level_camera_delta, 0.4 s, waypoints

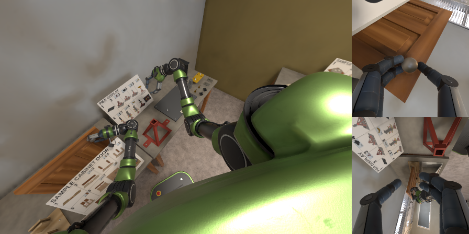R -169 588 570, -55 77 -31, 73 27 -63, 36, tips 0 -27 146, 12 26 146, -12 26 147. L -486 674 255, -91 37 -19, -28 -88 -38, 24, tips 0 22 145, 12 -22 146, -12 -18 146. Base. Camera 960, 0 86 52, 100 0 0

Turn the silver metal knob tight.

R500500500500500500499t500500500i500501500m500501500 L499500498540500469512t500506500i500495500m500492500 B500500500
